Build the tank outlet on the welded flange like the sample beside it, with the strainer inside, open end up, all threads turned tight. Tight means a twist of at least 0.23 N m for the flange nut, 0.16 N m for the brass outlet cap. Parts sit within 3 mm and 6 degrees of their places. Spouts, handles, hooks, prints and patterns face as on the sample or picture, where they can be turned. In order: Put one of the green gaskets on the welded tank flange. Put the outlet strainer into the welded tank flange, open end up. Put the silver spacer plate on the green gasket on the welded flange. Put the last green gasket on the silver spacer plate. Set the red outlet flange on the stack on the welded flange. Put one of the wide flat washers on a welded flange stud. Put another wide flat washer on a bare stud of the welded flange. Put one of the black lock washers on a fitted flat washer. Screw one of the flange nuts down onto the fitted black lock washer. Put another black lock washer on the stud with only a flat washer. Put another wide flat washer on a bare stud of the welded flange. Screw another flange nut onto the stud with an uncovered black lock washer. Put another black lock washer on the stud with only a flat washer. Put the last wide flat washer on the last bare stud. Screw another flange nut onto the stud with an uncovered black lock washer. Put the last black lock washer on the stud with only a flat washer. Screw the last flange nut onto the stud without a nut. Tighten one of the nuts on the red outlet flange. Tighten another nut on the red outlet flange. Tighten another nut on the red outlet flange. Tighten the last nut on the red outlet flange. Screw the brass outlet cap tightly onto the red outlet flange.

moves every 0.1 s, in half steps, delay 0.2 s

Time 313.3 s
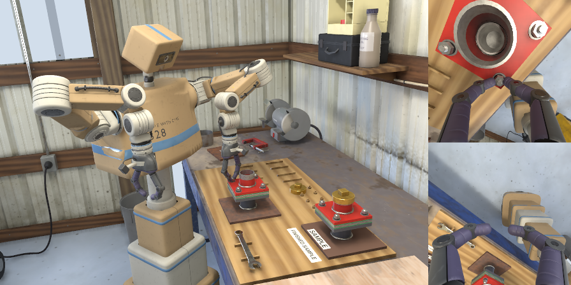C518 R445624505500600500422500562024t500479630i500520630e394540490 L509651594500600499432500427011t500514645i500486646e541555628

hold
L501496504500510500500
L501496504500518500500
L501498504500520500500
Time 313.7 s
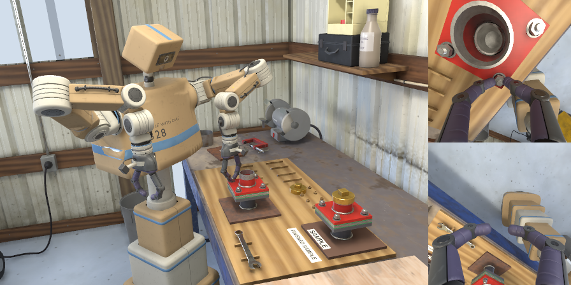C518 R445624505500600500422500562024t500479630i500520630e394540490 L509651594500600500429500430011t500514646i500486646e541555628

L501498504500520500500
L501498504500514500500
hold
hold
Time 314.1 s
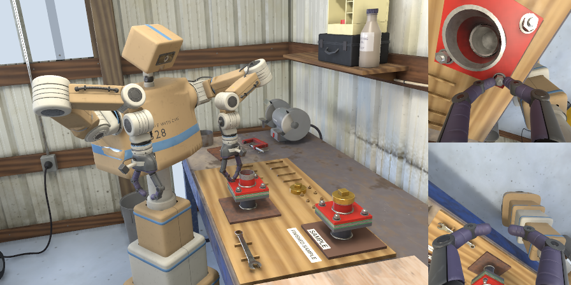C518 R445624505500600500422500562024t500479630i500520630e394540490 L509651594500600500421500438011t500514646i500486646e541554628

L501498504500508500500
L501498504500514500500
L501498504500518500500
L501498504498516500500
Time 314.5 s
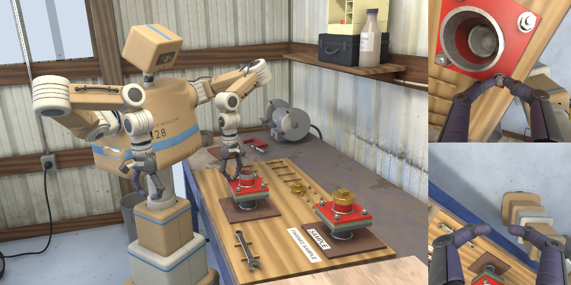C518 R445624505500600500422500562024t500479630i500520630e395540490 L509651594500600500419500442011t500514646i500486646e541554628

L501498504498512500500
L500498502500506500500
hold
hold
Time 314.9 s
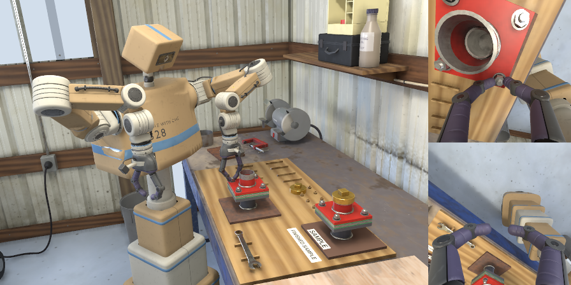C518 R445624505500600500422500562024t500479630i500520630e395540490 L509651594499600500415499448011t500514646i500486646e541554628

L499496504500508500500
L499496504500514500500
L500498502500516500500
L500498502498516500500
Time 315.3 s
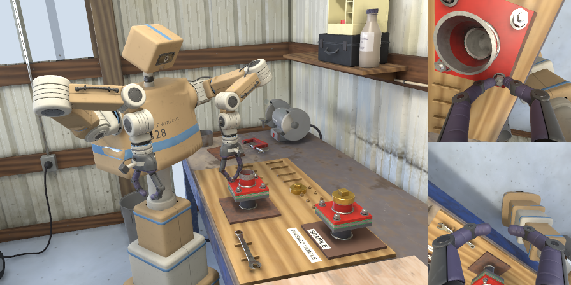C518 R445624505500600500422500562024t500479630i500520630e394540490 L509651594499600500412499452011t500514645i500486646e541554628

hold
hold
L500498502500508498500
L500498502500512498500
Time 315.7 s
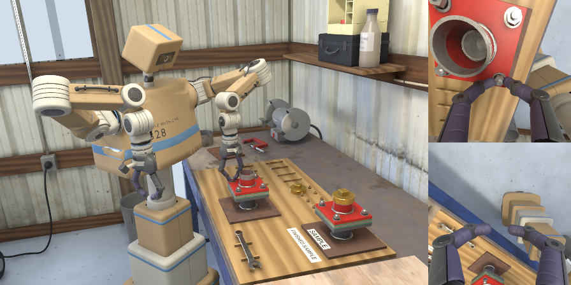C518 R445624505500600500422500562024t500479630i500520630e394540490 L509651594499600499410499457011t500514646i500486646e541554628

hold
L500498502500504500500
hold
hold
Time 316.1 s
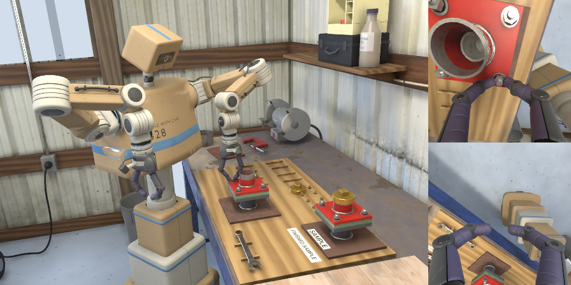C518 R445624505500600500422500562024t500479630i500520630e394540490 L509651594500600500408500461011t500514645i500485646e541554628

Lt500488495i500518492
Lt500501500i500501500
Lt500502500i500498500
Lt500504500i500496500
L499498504i500496500
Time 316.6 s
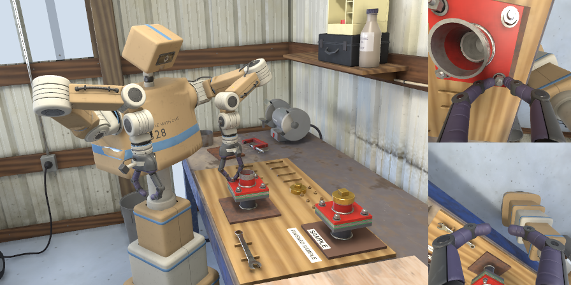C518 R445624505500600500422500562024t500479630i500520630e394540490 L509651594500600500408500461014t500515646i500484646e541554628

hold
Lt500502500i500499500
Lt500502500i500499500
Lt500502500
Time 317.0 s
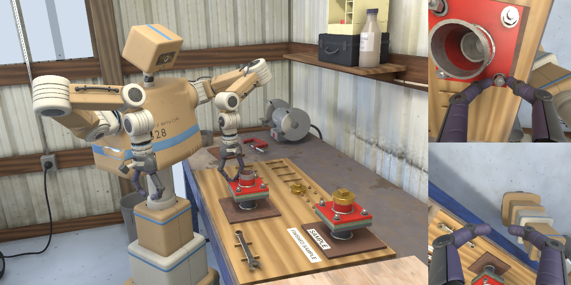C518 R445624505500600500422500562024t500479630i500520630e394540490 L509651594500600500407500462022t500519646i500480646e541554628

hold
L498498502500480500500
L498498502500444500500
L501498504500418500500e502502502
L501498504500408500500
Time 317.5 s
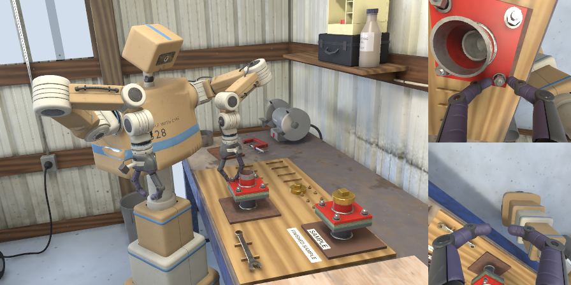C518 R445624505500600500422500562024t500479630i500520630e394540490 L509651594500600500416500445024t500521646i500480646e541555628

L500498502500406500500
L498498502500406500500
L499498504500408500500
L501498504500408500500
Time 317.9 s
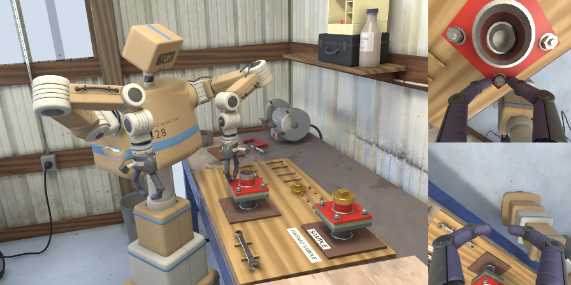C518 R445624505500600500422500562024t500479630i500520630e394540490 L509651594500600500470500405024t500521646i500480646e542556628

L500498502500428500500e500502500
L498498502500466498500
hold
hold
